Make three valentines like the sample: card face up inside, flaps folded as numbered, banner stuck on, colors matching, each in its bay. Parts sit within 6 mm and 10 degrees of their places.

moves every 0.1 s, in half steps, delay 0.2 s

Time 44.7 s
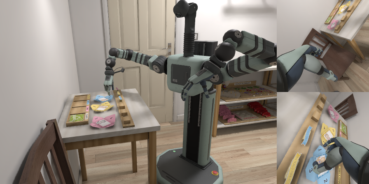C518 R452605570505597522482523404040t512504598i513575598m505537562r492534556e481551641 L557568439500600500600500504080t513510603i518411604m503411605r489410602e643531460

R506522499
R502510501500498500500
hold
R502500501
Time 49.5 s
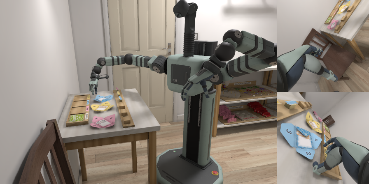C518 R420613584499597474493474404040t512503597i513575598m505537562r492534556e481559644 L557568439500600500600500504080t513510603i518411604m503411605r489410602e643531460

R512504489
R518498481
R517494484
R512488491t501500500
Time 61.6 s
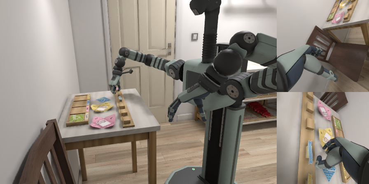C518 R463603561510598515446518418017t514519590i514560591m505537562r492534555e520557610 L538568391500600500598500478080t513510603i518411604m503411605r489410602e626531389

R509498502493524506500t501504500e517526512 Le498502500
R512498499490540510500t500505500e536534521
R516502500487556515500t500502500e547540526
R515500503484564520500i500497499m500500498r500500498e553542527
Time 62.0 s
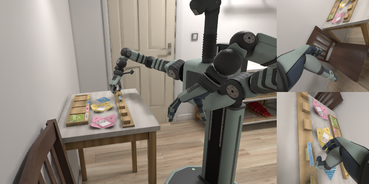C518 R463603561509599510438514423016t514519591i514557592m505537563r492534556e521561611 L538568391500600500598500478080t513510603i518411604m503411605r489410602e626531389

R513500501488552517500i500499500m500500499r500500499
R507504496491540514500
R503508497494530512500t500502499i500499499
R504512499496522507500t501502500i500501500m500500501r500500501
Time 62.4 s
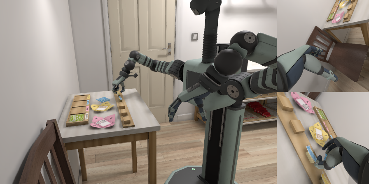C518 R466604560499600500412499452013t514520591i514555591m505537561r492534555e530569615 L538568392500600500598500478080t513510603i518411604m503411605r489410602e626531389

R504510501499512502500
hold
hold
R500498500500500502500
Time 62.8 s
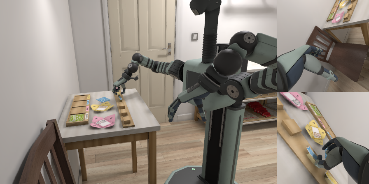C518 R466606560494600498407494465012t514522590i514556591m505537562r492534556e533572616 L538568391500600500598500478080t513510603i518411604m503411605r489410602e626531389

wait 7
R502500501
hold
hold
R500502502
R498514500
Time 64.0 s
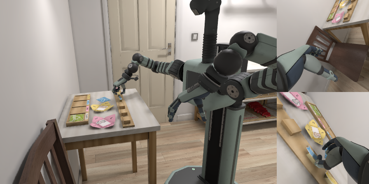C518 R466606560494600498407493465012t514522591i514556592m505537562r492534556e533572616 L538568391500600500598500478080t513510603i518411604m503411605r489410602e626531389

R496526501
R496528501500500498500
R498522500
R500512500
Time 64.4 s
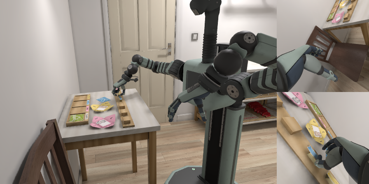C518 R465609560494600498407494465012t514522591i514556592m505537562r492534556e534572617 L538568391500600500598500478080t513510603i518411604m503411605r489410602e626531389

R502506501
hold
hold
R502498500
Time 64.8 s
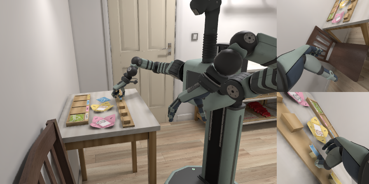C518 R465612560494600498407494465012t514522590i514556592m505537562r492534556e534573617 L538568391500600500598500478080t513510603i518411604m503411605r489410602e626531389

R504492501t500500501
R511490502
R518492506
R518498506
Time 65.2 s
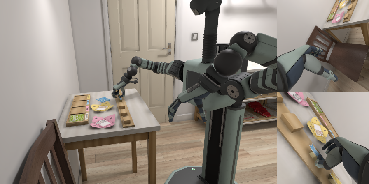C518 R465612560495600498407494465012t515522590i514556592m505537562r492534556e534573617 L538568391500600500598500478080t513510603i518411604m503411605r489410602e626531389

R513504503
R507506503
R502506501
R500504502
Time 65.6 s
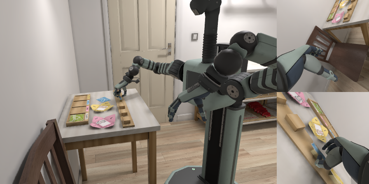C518 R467611561494600498407494465012t515522591i514556592m505537562r492534556e536574617 L538568391500600500598500478080t513510603i518411604m503411605r489410602e626531389

R502502500
R502500500
hold
hold
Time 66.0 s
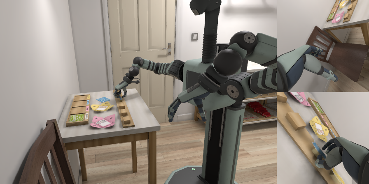C518 R468612561495600498407494465012t515522591i514556592m505537562r492534556e537575617 L538568391500600500598500478080t513510603i518411604m503411605r489410602e626531389

Rt500503500i500497500
Rt500505500i500495500
hold
Ri501495500
Ri501495500
Rt500501500i501495500
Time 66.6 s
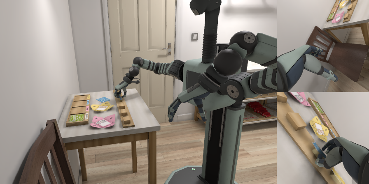C518 R468612561495600498407494465006t515526591i515553592m505537562r492534556e537575617 L538568391500600500598500478080t513510603i518411604m503411605r489410602e626531389

Rt500502500i500500499
Rt500503499i500501499
Rt500504499
Rt500500499i500497499
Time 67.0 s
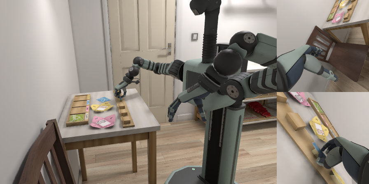C518 R467612561495600498407494465003t515528591i515550592m505537562r492534556e537575617 L538568391500600500598500478080t513510603i518411604m503411605r489410602e626531389

Ri500496499m500500498r500500498
Rm500500497
Rr500500497
Rt500501500i500498500m500500498
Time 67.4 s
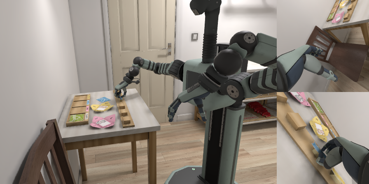C518 R468612561494600498407494465002t514528590i515549591m505537561r492534555e537575617 L538568391500600500598500478080t513510603i518411604m503411605r489410602e626531389

hold
hold
hold
R502498501
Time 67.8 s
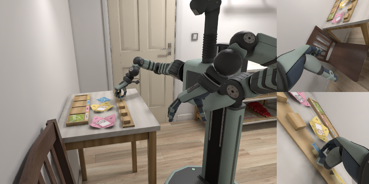C518 R468612561494600498407494465002t514528590i515549592m505537559r492534553e537575617 L538568391500600500598500478080t513510603i518411604m503411605r489410602e626531389

hold
R502496501
R502492500
R502488500
